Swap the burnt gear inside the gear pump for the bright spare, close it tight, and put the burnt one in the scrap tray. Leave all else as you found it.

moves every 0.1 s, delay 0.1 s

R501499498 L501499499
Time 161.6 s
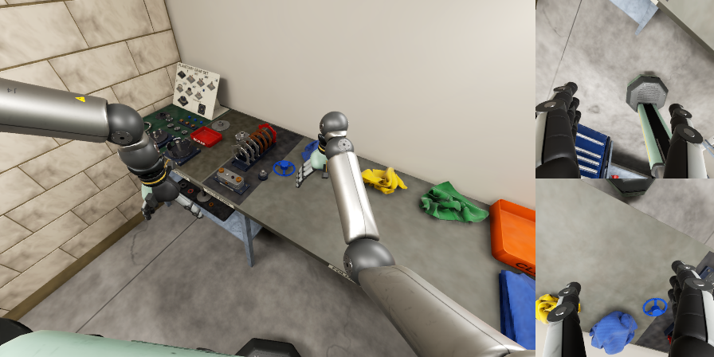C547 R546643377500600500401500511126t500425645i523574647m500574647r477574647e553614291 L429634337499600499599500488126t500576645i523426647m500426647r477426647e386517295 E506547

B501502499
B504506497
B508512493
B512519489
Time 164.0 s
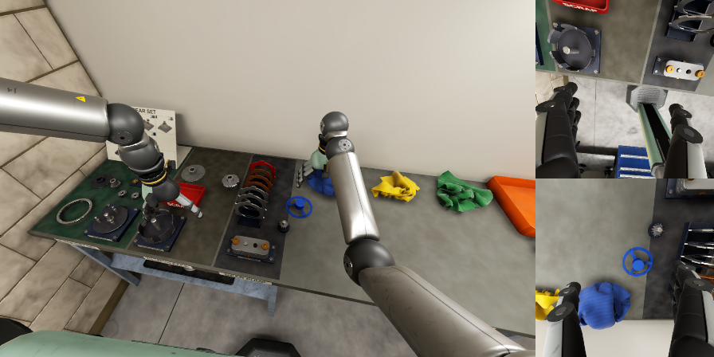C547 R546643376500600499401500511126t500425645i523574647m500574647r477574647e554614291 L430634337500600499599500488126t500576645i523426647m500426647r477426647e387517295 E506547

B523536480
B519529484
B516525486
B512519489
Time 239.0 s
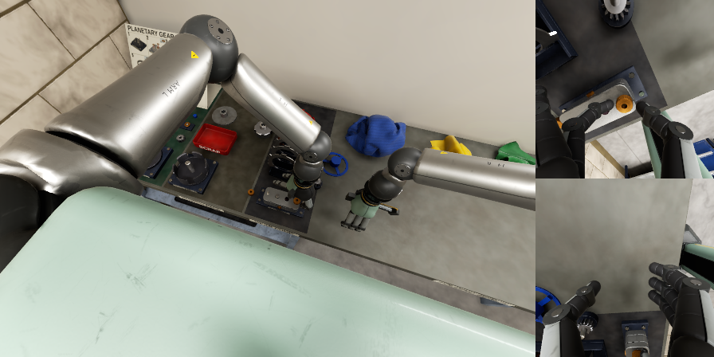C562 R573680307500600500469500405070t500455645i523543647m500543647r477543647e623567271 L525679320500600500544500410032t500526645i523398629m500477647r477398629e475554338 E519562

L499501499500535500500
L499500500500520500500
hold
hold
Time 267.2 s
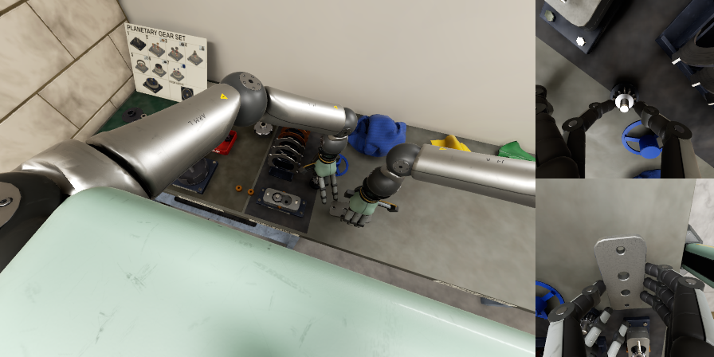C562 R572679307500600500469500405052t500464645i523534646m500534647r477529645e623567270 L547685345500600499470501595027t500523645i523398629m500478646r477397629e486574329 E519562

R505499480
R504499484
R501499491
R499498497
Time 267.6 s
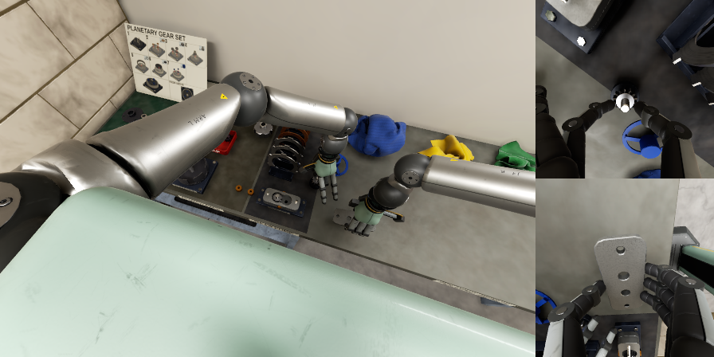C562 R574679301500600500469500405052t500464645i523534646m500534647r477530645e626567267 L547685345500600499470501595027t500523645i523398629m500478646r477397629e485574329 E519562

hold
hold
hold
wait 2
Lt500497500m500503500
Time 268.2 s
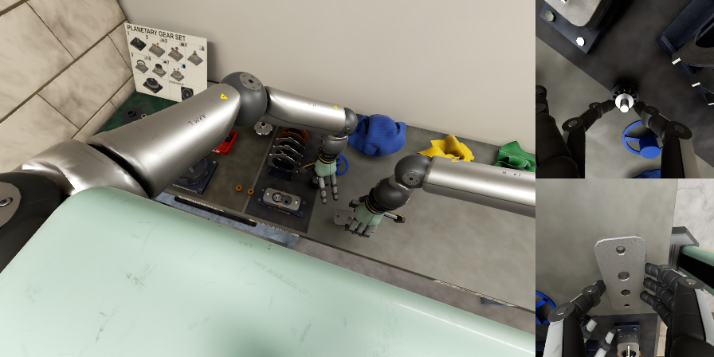C562 R574679301500600500469500405052t500464645i523534646m500534647r477530645e626567266 L547685345500600499470501595027t500523645i523398629m500478646r477397629e485574329 E519562

Lt500495500m500504500
hold
Lt500495500m500504500
Lt500495500m500504500
Lm500504500
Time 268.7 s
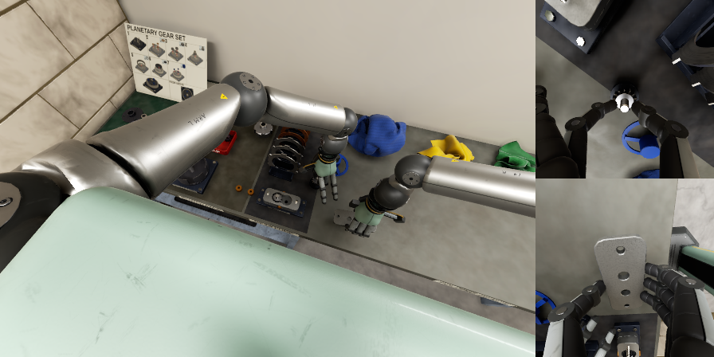C562 R574679301500600500469500405052t500464645i523534646m500534647r477530645e626567266 L547685345500600499470501595018t500518645i523398629m500483646r477397629e486574329 E519562

Lt500495500m500504500
Rr500498500 Lt500495500m500504500
Lt500501500m500504500
Lt500497498i500500501m500505498
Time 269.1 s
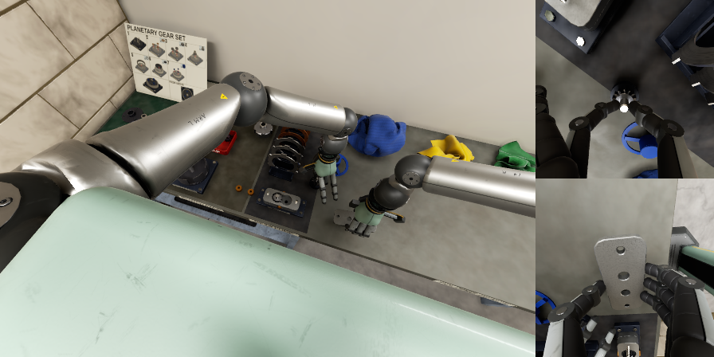C562 R574679301500600500469500405053t500464645i523534646m500535647r477530645e626567266 L547685345500600499470501595011t500514645i523398629m500486647r477397629e486574329 E519562

Lt500492496i500503503m500513494r500504503
Lt500485493i500506505m500520490r500506505
L498496499i500506505m500520490r500506505
L498491499t500486494i500506505r500506505
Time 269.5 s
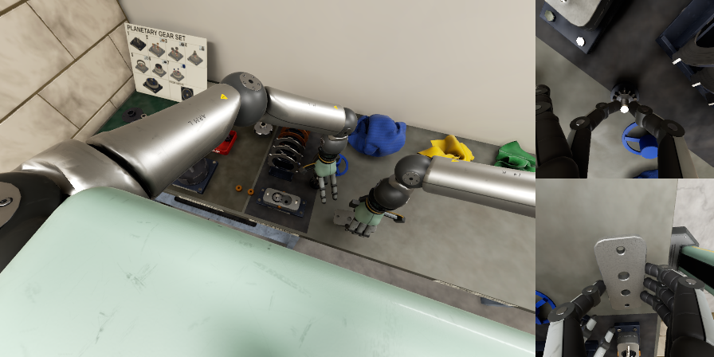C562 R574679301500600500469500405053t500464645i523534646m500535647r477530646e626567266 L547684345500600499470501595008t500513644i523402633m500488646r477402633e485574329 E519562

L497485499500501500500i500506505r500506505
L494479497501502500500i500507505r500507505
L486473491501506500500i500507505r500507505
L476468484500511500500i500507504r500504503
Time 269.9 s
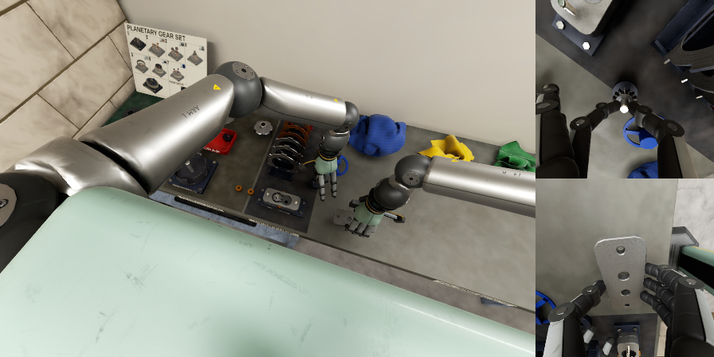C562 R574679301500600500469500405053t500464645i523534646m500535647r477530646e626567266 L545678344500600500472500596008t500513644i523408638m500488646r477409638e483571331 E519562

L467470478500516500500i500507504r500504502e467476518
L459477473500519500500r500501501e464478516
L457487470500519500500i500505503e464485512
L456495469500519500500i500505502r500502501
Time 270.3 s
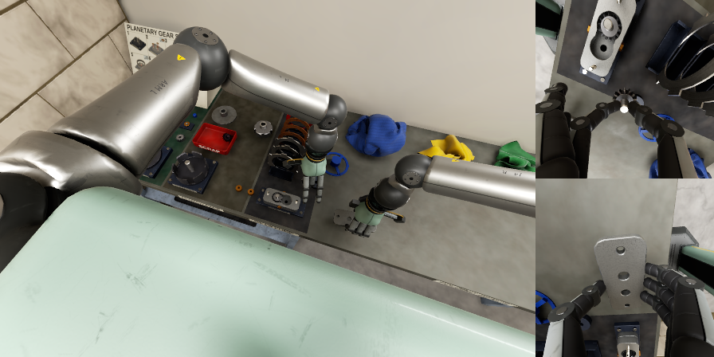C562 R574678301500600500469500405053t500464645i523534646m500535647r477530646e626567266 L531667335501600501496499600008t500513644i523415642m500488646r477412641e468561339 E519562

L460501472500516501500r500501500
L469505478499511501500
L480509485499506500500i500503501r500502501
L490514493r500505502
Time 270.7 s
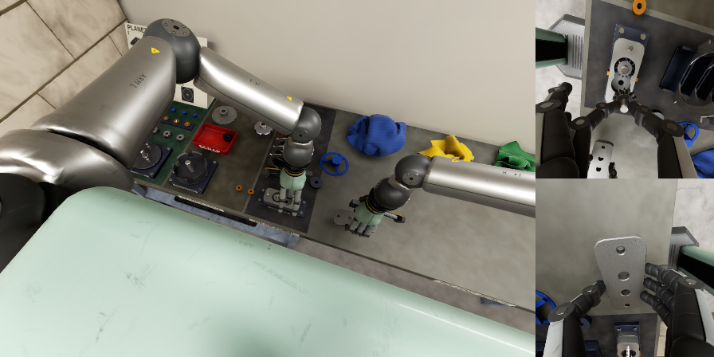C562 R575679301500600500469500405053t500464645i523534646m500535647r477530646e627567266 L516669324501600500518500598008t500513644i523421644m500488646r477414641e455560342 E519562

L497512498
hold
L500500499r500504502
hold
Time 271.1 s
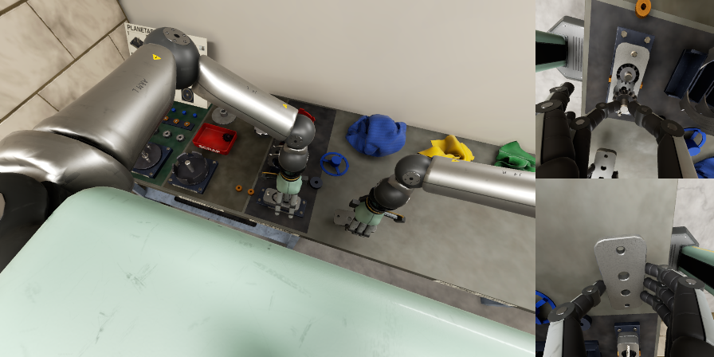C562 R575679301500600500469500405053t500464645i523534646m500535647r477530646e626567266 L515672323501600500518500598008t500513644i523422645m500488646r477420644e455562342 E519562

hold
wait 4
L500499499
hold
hold
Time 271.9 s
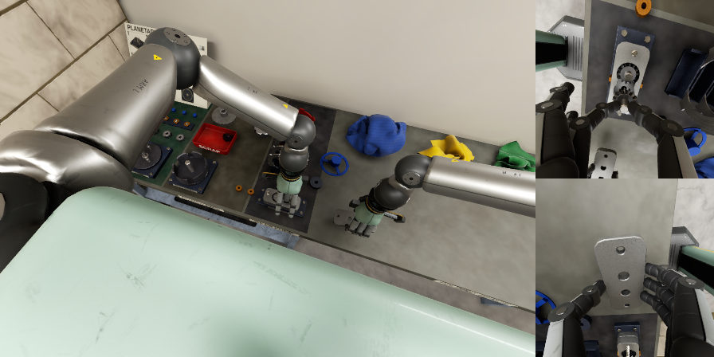C562 R575679301500600500469500405053t500464645i523534646m500535647r477530646e627567266 L516672323501600500518500598008t500513644i523422645m500488646r477422645e455562342 E519562

hold
L499500499500501500500
L499502499499502501500
L499504499499502501500
L499504500499502500500
